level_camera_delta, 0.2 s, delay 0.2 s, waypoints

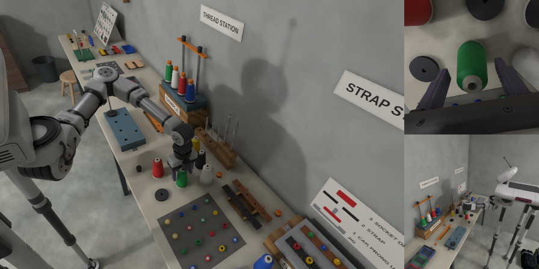R -26 760 593, 1 100 0, 84 0 53, 66. Base. Camera 830, 5 67 74, 100 -8 0

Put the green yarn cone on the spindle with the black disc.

R500500500501500501471
